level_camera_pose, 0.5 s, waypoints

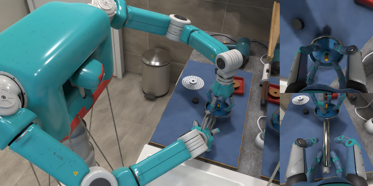R 217 783 660, 36 64 68, 41 55 -73, 46, tips 0 -36 123, 35 0 123, 0 24 125, -24 0 125. L 296 774 804, 0 100 0, 69 0 72, 53, tips 0 34 123, 30 0 123, 0 -32 123, -30 0 123. Base. Camera 832, -1 66 75, 100 2 0
R554696415536564568541555427046t500500500i500500500m500500500r500500500 L574693451500600500569500572053t500500500i500500500m500500500r500500500 B500500500

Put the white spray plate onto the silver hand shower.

R554696415536564568541555427031i500500501m500492497r508500497 L569684465500600500569500572050t500497500i501500500r499500500
